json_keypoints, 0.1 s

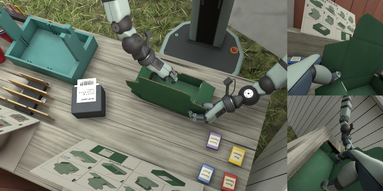R 496 -38 120, 2 7 -100, 16 98 8, 60, tips 12 3 104, 20 76 105, 5 76 105, -8 34 56. L 580 94 95, -2 -91 -40, -100 4 -4, 0, tips 14 -40 102, 19 -50 105, 5 -49 105, -8 -35 48. Base. Camera 920 149 1111, -30 -22 -93, -36 93 -10
{"right": {"points": [493.2, -46.6, 239.4, 489.2, -77.0, 116.7, 502.0, 1.5, 122.8], "thumb": [12.1, 3.5, 104.4], "index": [19.7, 75.8, 105.2], "middle": [5.3, 75.8, 105.5], "ring": [-8.0, 33.5, 55.6]}, "left": {"points": [581.9, 203.7, 143.5, 569.6, 94.3, 94.6, 589.6, 93.5, 95.5], "thumb": [14.2, -39.5, 102.1], "index": [19.4, -50.3, 104.8], "middle": [4.8, -49.3, 104.6], "ring": [-8.4, -35.0, 47.7]}, "base": [0.0, 0.0, 0.000]}

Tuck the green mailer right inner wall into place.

{"right": {"points": [487.1, -104.1, 251.6, 483.9, -123.4, 126.6, 500.7, -45.9, 140.0], "thumb": [12.3, 2.8, 104.4], "index": [19.6, 76.0, 105.2], "middle": [5.2, 75.9, 105.5], "ring": [-8.5, 33.0, 55.6]}, "left": {"points": [581.4, 203.2, 138.2, 568.4, 94.2, 88.7, 588.3, 93.4, 89.3], "thumb": [13.3, -52.6, 95.1], "index": [17.8, -42.0, 101.9], "middle": [4.4, -39.6, 100.2], "ring": [-8.4, -35.8, 46.9]}}
